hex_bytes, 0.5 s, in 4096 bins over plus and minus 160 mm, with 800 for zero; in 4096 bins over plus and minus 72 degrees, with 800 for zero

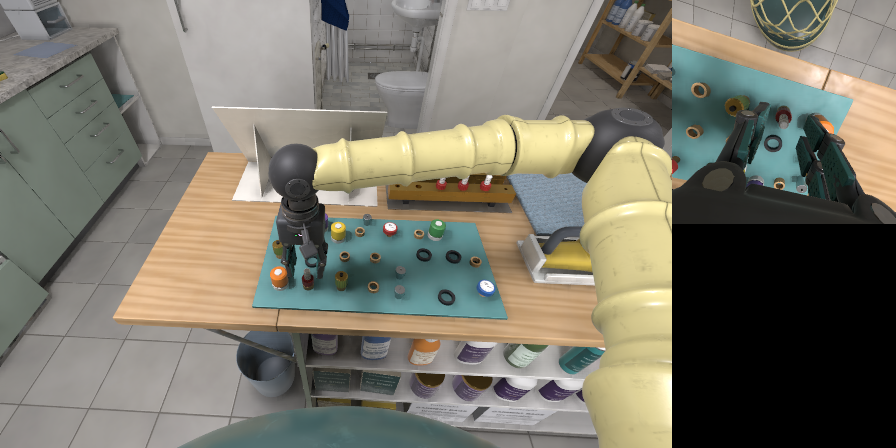R -62 537 409, 0 100 0, -100 0 6, 47. Base. Camera 630, 0 72 70, 100 0 0

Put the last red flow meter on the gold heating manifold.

7F880C981800800800957800800800
